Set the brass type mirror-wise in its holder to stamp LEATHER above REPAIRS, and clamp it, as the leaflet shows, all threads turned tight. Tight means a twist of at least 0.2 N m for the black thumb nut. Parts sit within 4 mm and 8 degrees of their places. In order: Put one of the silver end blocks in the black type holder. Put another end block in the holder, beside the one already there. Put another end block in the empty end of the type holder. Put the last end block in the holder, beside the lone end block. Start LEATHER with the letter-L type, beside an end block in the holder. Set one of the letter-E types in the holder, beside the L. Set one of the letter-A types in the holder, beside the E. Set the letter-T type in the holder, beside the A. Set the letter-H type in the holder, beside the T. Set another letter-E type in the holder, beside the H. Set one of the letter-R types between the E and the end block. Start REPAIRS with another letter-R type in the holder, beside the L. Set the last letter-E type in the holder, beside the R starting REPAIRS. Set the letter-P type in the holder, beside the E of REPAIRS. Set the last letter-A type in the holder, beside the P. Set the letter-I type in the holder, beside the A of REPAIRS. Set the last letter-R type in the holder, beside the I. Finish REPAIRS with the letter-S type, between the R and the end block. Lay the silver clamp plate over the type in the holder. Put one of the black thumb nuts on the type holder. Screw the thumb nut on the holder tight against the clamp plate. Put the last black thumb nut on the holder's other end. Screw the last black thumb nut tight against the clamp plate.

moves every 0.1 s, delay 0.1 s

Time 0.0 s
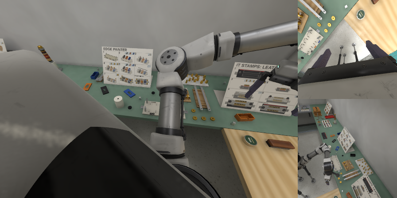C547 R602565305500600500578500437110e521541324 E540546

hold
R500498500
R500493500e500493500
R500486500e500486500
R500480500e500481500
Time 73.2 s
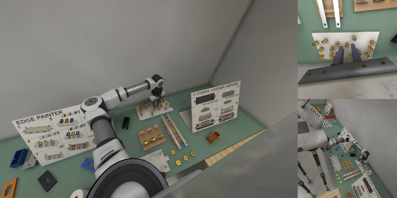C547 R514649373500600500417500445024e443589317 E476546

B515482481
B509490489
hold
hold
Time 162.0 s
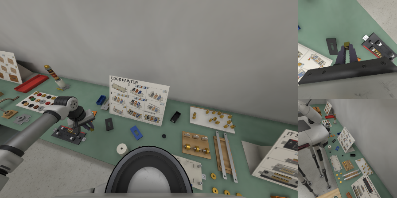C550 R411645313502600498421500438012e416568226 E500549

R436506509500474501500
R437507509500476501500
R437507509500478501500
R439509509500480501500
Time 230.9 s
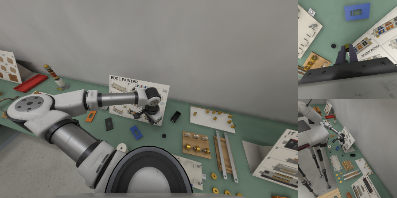C550 R502640322500600500433500574012e424563288 E500549

R436500490500516501500
R436500486500517501500
R436501484500517500500
R436502486500516500500
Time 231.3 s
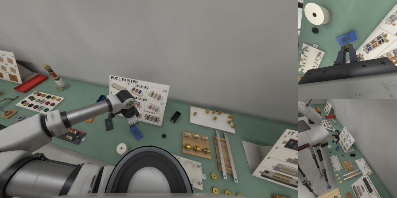C550 R473640317500600500453500588012e415562256 E500549

R436503489500516501500
R436503492500516501500
R435504494500515501500e505506466
R434504495500514501500e504509473
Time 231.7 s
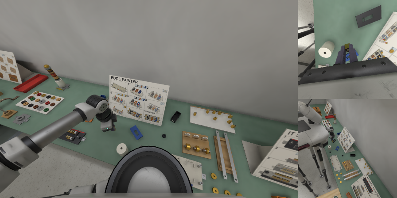C550 R445642311501600500475500597012e416562230 E500549

R435505496500514501500
R435505498500514501500
R435505499500514501500
R434506499500513501500
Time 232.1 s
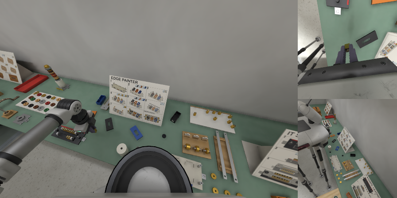C550 R417644309501600500496500600012e417566221 E500549

R434506499500512501500
R435507500500511501500
R436508500500510501500
R437510501500509501500
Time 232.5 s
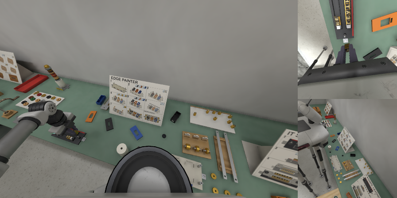C550 R388647308501600500514500599012e416570223 E500549

R442512501500508501500
R461518501500507501500
R481522501500505501500
R493515502
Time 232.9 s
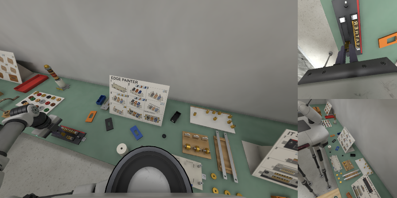C550 R367654307501600500524500597012e414577232 E500549

hold
hold
R501500501
hold
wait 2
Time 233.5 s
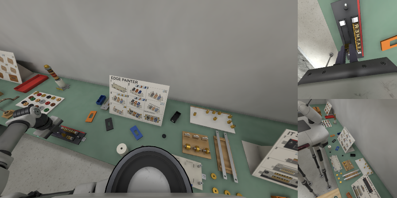C550 R366656307500600500526500597012e414579233 E500549

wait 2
R500507500
R499514501
R499514501
R500511500
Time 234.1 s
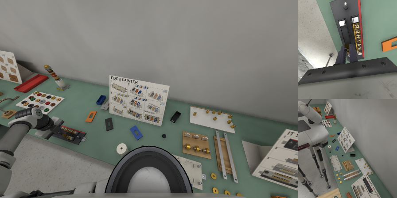C550 R366659307500600500525500597012e414581234 E500549

R500508500
R500506500
R500505500
R500504500
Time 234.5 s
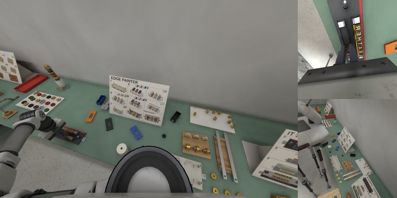C550 R366663307500600500526500597012e414583234 E500549

R501503500
R502502499
hold
R501502499
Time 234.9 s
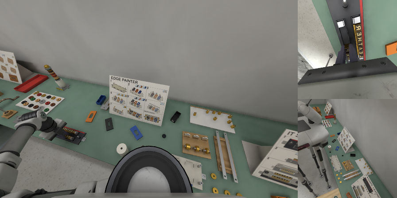C550 R366664307500600500526500597012e414583234 E500549

R501502500
hold
hold
R501502500500500500510
R501502500500500500509
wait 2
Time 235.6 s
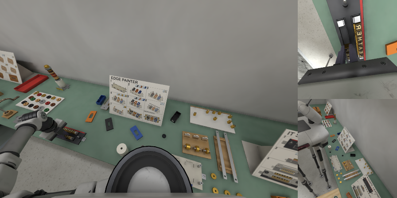C550 R366664307500600500525500597012e414583234 E500549

hold
hold
R500500500
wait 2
R501482500500501500500
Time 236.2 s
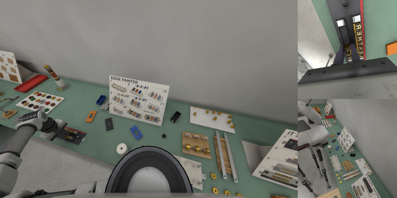C550 R367665307500600500525500597021e414583234 E500549

R506465500500502500500
R527465500500504500500
R549475500500505500500
R561485500500506500500
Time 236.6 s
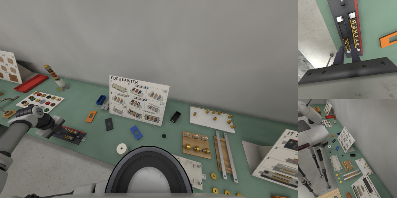C550 R372654307500600500529500596021e414577230 E500549

R564492500500507500500
R565496501500508499500
R566498501500508499500
R566500501499508499500
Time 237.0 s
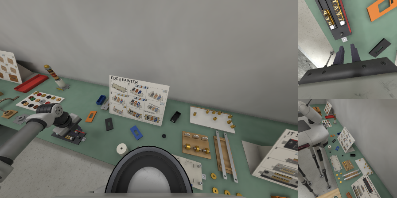C550 R399649308499600500538500592021e417570222 E500549

R566500501499508499500e499500502
R566500502500509499500e498501507
R566501503500510499500e496500513
R566501505500510499500
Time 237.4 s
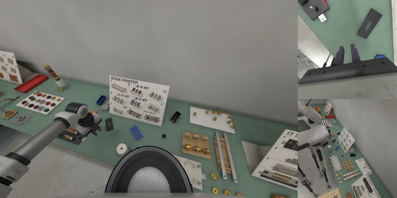C550 R428650309499600500550500587021e417569223 E500549

R565500507500510499500
R565500508500510499500
R564500511500511500500
R564500515500511499500
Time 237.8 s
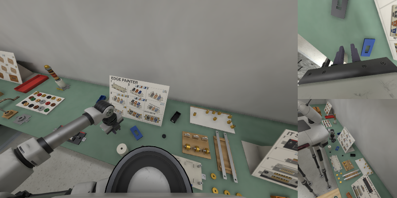C550 R456650312499600500563500578021e414569236 E500549

R563500518500511499500e502511566
R563500517500511499500e509512570
R563500514500511500500e515510572
R564500509500511500500
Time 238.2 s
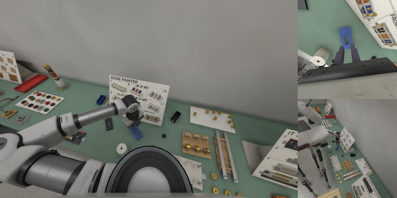C550 R484649320500600500575500566021e415571265 E500549

R565500504500511499500
R565500499500511499500
R564500497500512499500
R564500501500512500500e550509560
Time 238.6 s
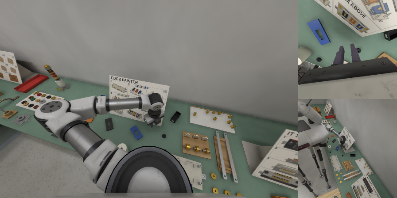C550 R512649322499600500585501553021e428575297 E500549

R565500506500511500500e556511556
R565500510500511499500
R564500512500510499500
R563500515500510499500
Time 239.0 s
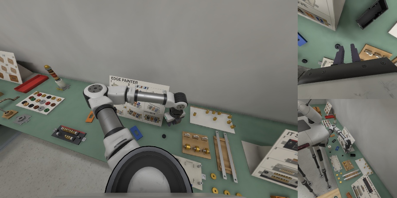C550 R541650325499600500593501537021e452579321 E500549

R563500517501510499500
R562500518501510499500
R562500519500510500500
R562500520500510500500e560506511
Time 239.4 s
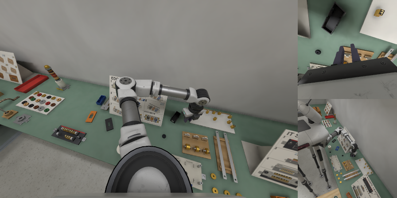C550 R568650332500600500597500523021e479580334 E500549

R562500521501509499500
R561499522501508499500
R561499522501508499500
R561501521501508499500
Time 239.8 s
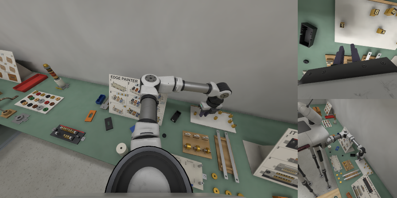C550 R595647341499600500600501510021e507580337 E500549

R561501522501507499500
R560500522501506500500
R556501521501506500500
R544503517501505499500
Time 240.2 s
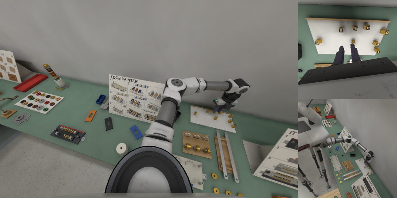C550 R622648350499600500600501499021e535581331 E500549

R530504513
R515503509501501499500
hold
hold
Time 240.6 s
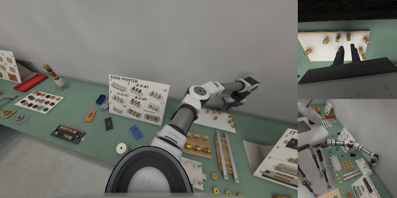C550 R637649355499600499600501494021e554583322 E500549

hold
hold
hold
hold
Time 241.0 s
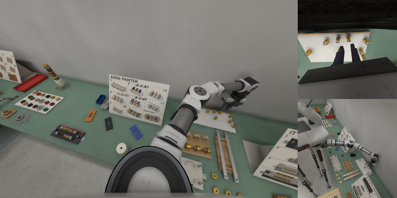C550 R636649356500600500600500494021e553583322 E500549

R500500502
hold
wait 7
R500500499
hold
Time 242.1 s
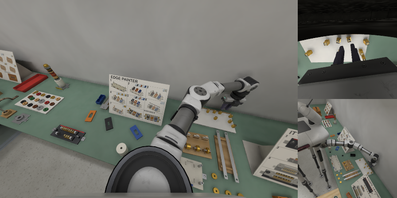C550 R636649356500600500600500494021e553583322 E500549

hold
hold
R504513504e509504492
R507526507
R505525504
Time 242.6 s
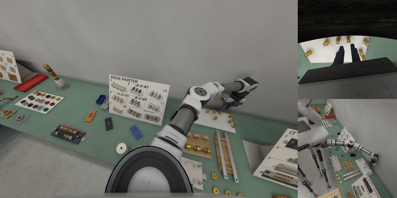C550 R637652357500600500600500494021e555585321 E500549

R502517502
R500510501
R500509500
R500508500
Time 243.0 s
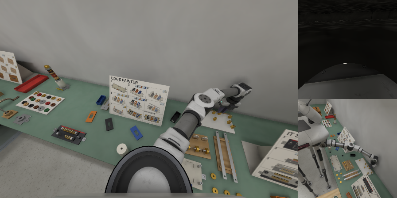C550 R638662358500600500600500494021e559590317 E500549

R500505500
R500502500
hold
hold
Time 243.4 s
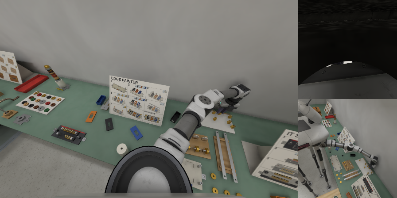C550 R638664358500600500600500494021e559592317 E500549

R500500500500500500479
hold
hold
hold
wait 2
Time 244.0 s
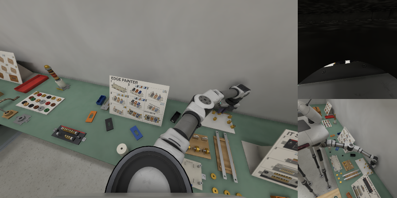C550 R638664358500600500600500494012e559592317 E500549

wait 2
R500482500
R497466499500499500500
R484467495500498500500
R469477491500497500500
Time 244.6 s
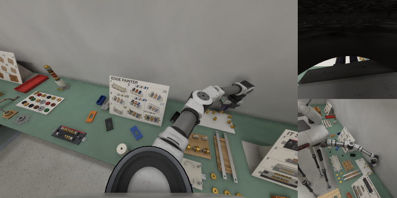C550 R637655358500600501600500495012e557588319 E500549

R460483489499496500500
R451486486499495500500
R443488483499494500500
R439491481499493500500
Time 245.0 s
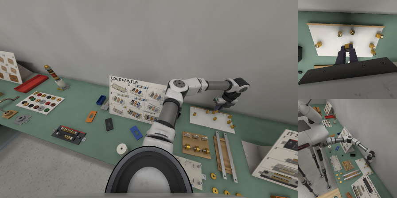C550 R618648352501600501600499501012e534582332 E500549

R438494481499493501500
R438495482499493501500
R438496482499492501500
R438496482499491500500
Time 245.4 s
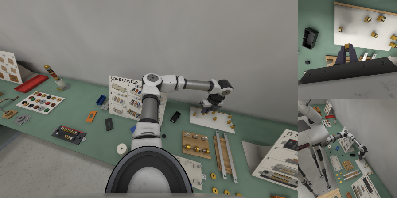C550 R591645343500600501599499512012e505579337 E500549

R438497482499491500500
R438497483499491501500
R438497483499490501500
R438497484499490500500
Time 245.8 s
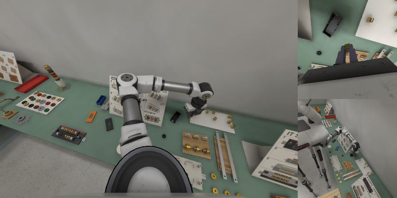C550 R565644335500600501597500526012e478576334 E500549

R438498485499490500500
R438499486499490501500
R437499487499489501500
R437499489499489500500
